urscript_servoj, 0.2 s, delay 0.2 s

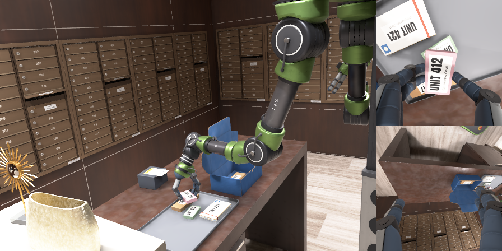R joints 75 16 128 34 -107 -156, 315 -568 412, 45 34 -83, -46 88 11, 126, tips 0 -75 146, 12 74 147, -12 74 147. L joints -3 16 73 -39 -81 -100, 580 266 82, -1 1 -100, 28 96 0, 44, tips 0 31 145, 12 -31 146, -12 -31 146. Torso joints 817. Base. Camera -342 1051 723, 72 -65 -26, -69 -72 -10
servoj([1.3034, 0.2825, 2.2352, 0.5967, -1.8688, -2.7296]) # right
rq_move(0) # right
set_thumb([0.000, -0.075, 0.146]) # right
set_index([0.012, 0.074, 0.147]) # right
set_middle([-0.012, 0.074, 0.147]) # right
servoj([-0.0469, 0.2771, 1.2794, -0.6892, -1.4125, -1.7511]) # left
rq_move(165) # left
set_thumb([0.000, 0.031, 0.145]) # left
set_index([0.012, -0.031, 0.146]) # left
set_middle([-0.012, -0.031, 0.146]) # left
set_torso([0.817])
set_base([0.000, 0.000, 0.0000])

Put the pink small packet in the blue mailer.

servoj([-0.2707, 0.1755, 1.4901, -0.6426, -1.3975, -1.9433]) # left
rq_move(195) # left
set_thumb([0.000, 0.018, 0.141]) # left
set_index([0.012, -0.021, 0.144]) # left
set_middle([-0.012, -0.021, 0.144]) # left
set_base([0.000, 0.000, 0.0001])
